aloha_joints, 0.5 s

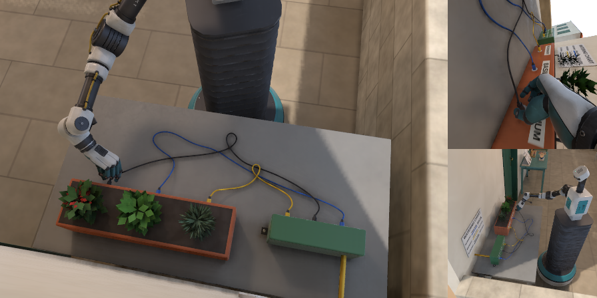R joints 18 46 60 89 -60 -119, 496 -527 858, 56 -19 -80, 33 94 1, 15, tips 15 25 124, 15 68 126, 7 43 74, -10 40 66, -21 39 60. Torso joints 429. Base. Camera 924 -144 2075, -36 2 -93, 16 99 -4
[0.309, 0.806, 1.046, 1.556, -1.046, -2.071, 0.16, 0.015, 0.025, 0.124, 0.015, 0.068, 0.126, 0.007, 0.043, 0.074, -0.010, 0.040, 0.066, -0.021, 0.039, 0.060, 0.429, 0.000, 0.000, 0.000]

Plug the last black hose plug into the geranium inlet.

[0.292, 0.822, 1.070, 1.568, -1.042, -2.057, 0.16, 0.015, 0.025, 0.124, 0.015, 0.068, 0.125, 0.007, 0.043, 0.073, -0.010, 0.040, 0.066, -0.021, 0.039, 0.060, 0.429, 0.000, 0.000, 0.000]
